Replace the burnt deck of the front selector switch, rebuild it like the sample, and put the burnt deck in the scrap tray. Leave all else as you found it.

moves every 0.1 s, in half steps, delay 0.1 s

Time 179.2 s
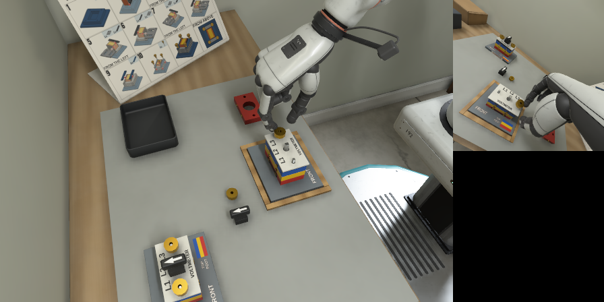C553 R522630366500600500404500470010t522543676i529592678m508557590r486553584l470554577e635505368

R530500454i501497500
R496498455i501492499
R453498461i500489497
R460500497i500498499
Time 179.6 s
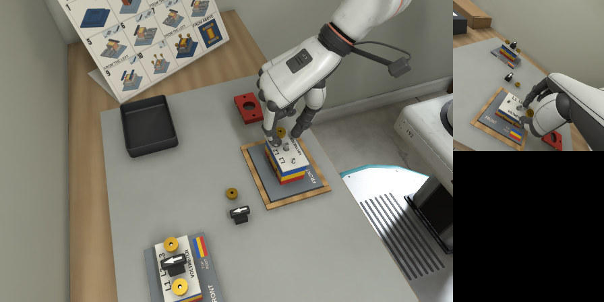C553 R520630356500600501405500470007t522543676i530586678m508557590r486553584l470554577e634505368

R493500538i500503500
R487498552i500505501
R470498550t491502501
R504498548t490510499
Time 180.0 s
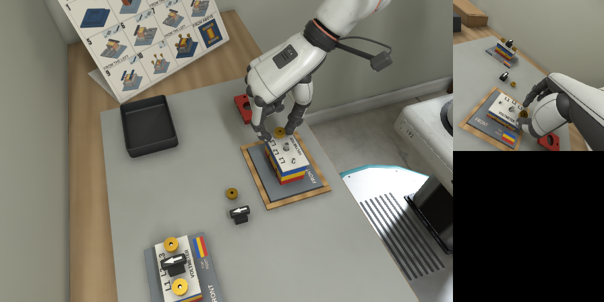C553 R517630364500600500405500470015t523537678i530589678m508557590r486553584l470554577e629505369

R549498538t495516497
R544498502t501504499
R511500464t504497500
R512502450i500499500
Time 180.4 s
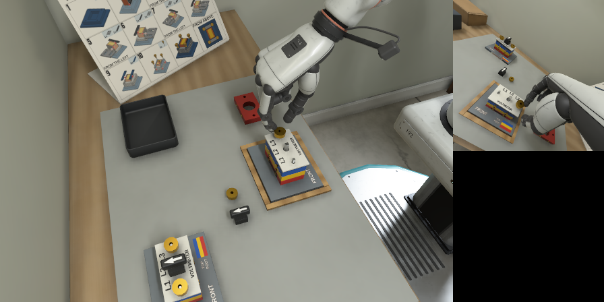C553 R522629367499600500404499470005t519548676i530592678m508557590r486553584l470554577e635505368

R529502453t502496500i500495499
R496498455i500490498
R451498462i499488497
R458500497i500498499
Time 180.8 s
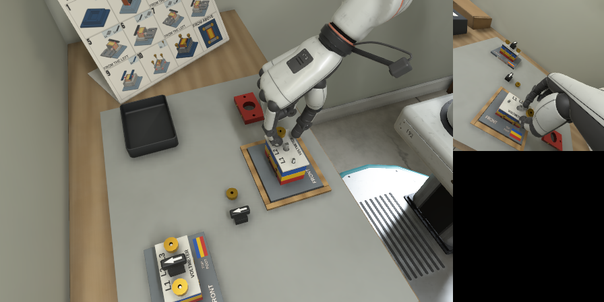C553 R520629356500600501405500470006t522543676i530584677m508557590r486553584l470554577e634505368

R493502538i500504501
R488496554t496501501i500506502
R470496550t490501501i500504501
R504498548t490509499
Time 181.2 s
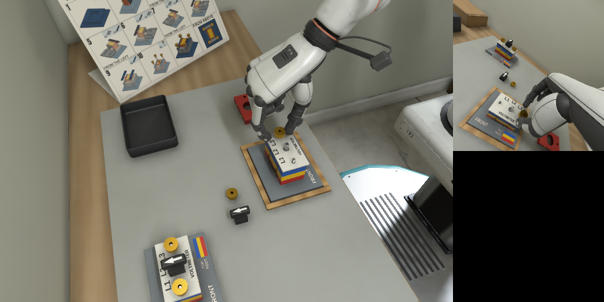C553 R517630364500600500405500470015t522537678i530589678m508557590r486553584l470554577e629505369

R549500538t496515497
R544498502t501504499
R511498464t503498500
R512502450t504495500
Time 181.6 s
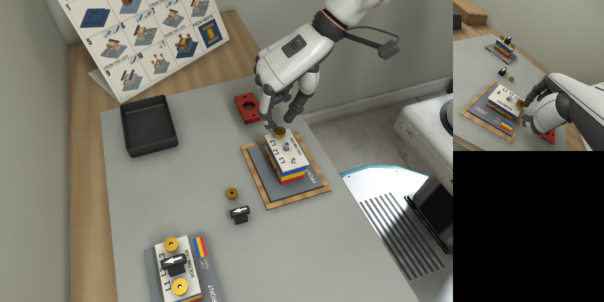C553 R522629366499600500404499471007t520547676i529593679m508557590r486553584l470554577e635505368

R528502451t502496500i501496499
R495500454i502491498
R453500461i501488497
R459500499i500498500
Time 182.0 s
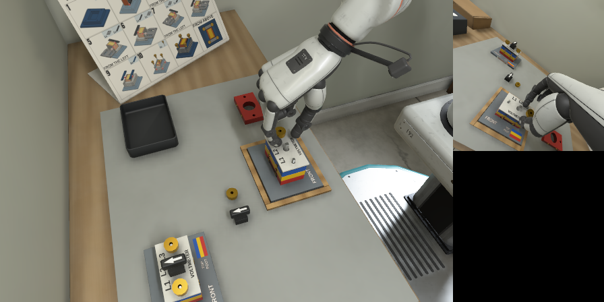C553 R520630356500600501405500470007t522543676i531585677m508557590r486553584l470554577e634505368

R492498539i499504501
R488496554t497501500
R472498552t491502500i499503501
R504498548t491510498
